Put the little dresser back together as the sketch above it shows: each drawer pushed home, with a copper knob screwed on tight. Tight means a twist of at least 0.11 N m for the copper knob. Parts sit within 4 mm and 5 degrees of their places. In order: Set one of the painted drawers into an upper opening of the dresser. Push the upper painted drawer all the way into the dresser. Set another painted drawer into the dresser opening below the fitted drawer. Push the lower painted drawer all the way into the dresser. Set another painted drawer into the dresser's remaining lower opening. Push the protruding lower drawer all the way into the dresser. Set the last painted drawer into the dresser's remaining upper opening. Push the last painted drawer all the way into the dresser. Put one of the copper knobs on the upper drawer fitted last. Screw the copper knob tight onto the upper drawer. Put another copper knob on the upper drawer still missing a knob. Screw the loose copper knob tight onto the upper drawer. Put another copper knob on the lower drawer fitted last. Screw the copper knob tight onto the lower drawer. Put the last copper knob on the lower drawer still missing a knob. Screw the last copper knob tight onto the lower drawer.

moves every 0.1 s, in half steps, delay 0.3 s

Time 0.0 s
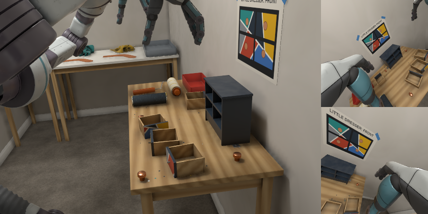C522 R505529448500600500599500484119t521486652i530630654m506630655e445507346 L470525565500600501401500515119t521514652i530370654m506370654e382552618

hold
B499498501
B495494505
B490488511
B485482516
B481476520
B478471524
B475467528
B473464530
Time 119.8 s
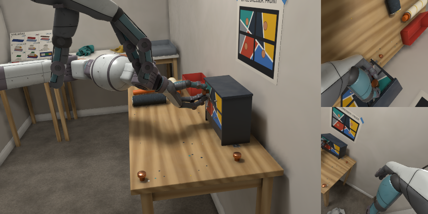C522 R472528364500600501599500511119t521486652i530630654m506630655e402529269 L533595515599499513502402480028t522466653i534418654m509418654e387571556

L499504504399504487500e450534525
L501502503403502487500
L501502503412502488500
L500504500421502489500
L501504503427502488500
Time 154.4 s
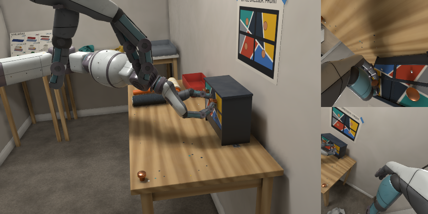C522 R472529364500600500599500511119t521486652i530630654m506630655e402529269 L536595488599499511492423563015t522461652i534425654m509425654e387562558

Lt501500500i501500500m500500501
L503500499494500498500t500501500m500499500
L501500498487500498500i500499500
L500502500460500495500t499500500m500499500
L500502500424500491500t500501500i500498500m500498500
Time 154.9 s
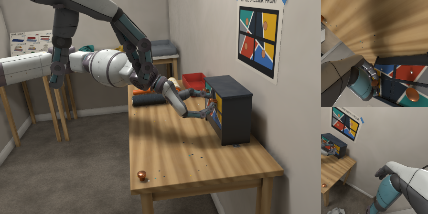C522 R472528364500600500599500511119t521486652i530630654m506630655e402529269 L536595488599500511493424564018t522462653i535424654m508424654e387561557

L499504502411500490500t500504500i500496500m500496500
L498502503418500490500
L500502500427500488500
L498502499429500487500t500501500i499499500m500498500
L498504499429502487500i499499500m500498500
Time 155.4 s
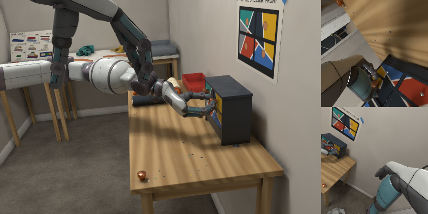C522 R472528364500600500599500511119t521486652i530630654m506630655e402529269 L536595488599501512489466593024t522465653i535420654m509421654e382572560

L499502502429500487500e484598473
L499502504446500491500e489574476
hold
hold
L501502498499498497500
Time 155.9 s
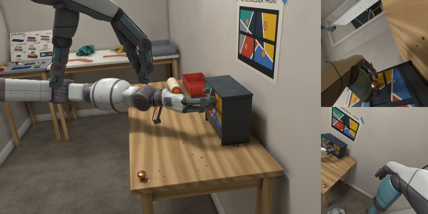C522 R472528364500600500599500511119t521486652i530630654m506630655e402529269 L535595488599501512489528595029t522467653i534418654m509418654e376597557

L500502500
L500502500
Li500499500
Lt500497500i500503500m500503500
Lt500496500i500504500m500505500
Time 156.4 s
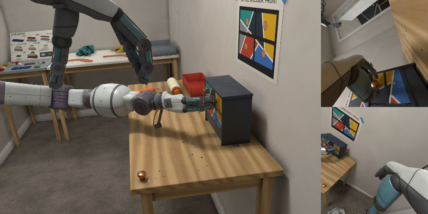C522 R472529364500600500599500511119t521486652i530630654m506630655e402529269 L535595488599500512489534593029t522467653i534418654m509418654e375603554

hold
L500500500502500501500t500497500i500504500m500505500
Lt500497500i500504500
L500500500503500499500t500501500m501500500
L501500498513500502500t501490497i499504498m500505497
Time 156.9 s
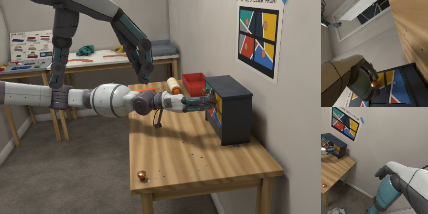C522 R472529364500600500599500511119t521486652i530630654m506630655e402529269 L535595488599500512489534593021t522464653i534421654m509422654e375604554

L503500499533500505500t502478493i498509497m499510495
L501498498551502507500t502474491i498510496m499512494
L500498500566500509500t501480494i499508498m500510497
L500498500574500510500t501477493i499509497m500511496e520394520
L501498498583500511500t501481494i499508497m500509496
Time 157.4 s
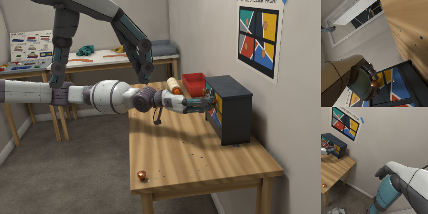C522 R472529364500600500599500511119t521486652i530630654m506630655e402529269 L536595488599499512488519598016t522461652i533425654m508424654e376600556

L503498499589500513500t501477493i498510497m499511496
L502498497593500515500t501475491i498511496m499513494
L501498498587500514500t501472490i498513496m499514494
L501498498554498509500
Li498512496
